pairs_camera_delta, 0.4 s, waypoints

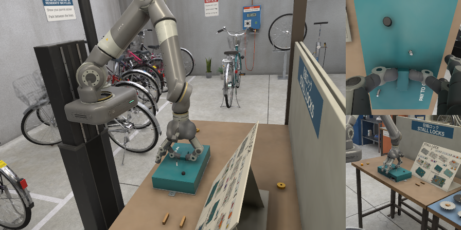R 41 174 996, 7 92 38, -94 -7 34, 18, tips 0 -22 157, 30 97 175, 0 19 159, -30 97 175. Base. Camera 599, -10 -92 -38

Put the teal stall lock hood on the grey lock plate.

position x=+0 y=+0 z=+0 grip=+9 thumb thumb_x=+0 thumb_y=-5 thumb_z=+0 index index_x=+0 index_y=+1 index_z=+0 middle middle_x=+0 middle_y=+4 middle_z=+0 ring ring_x=+0 ring_y=+1 ring_z=+0 | base forward=+0 left=+0 turn_left=+0.0
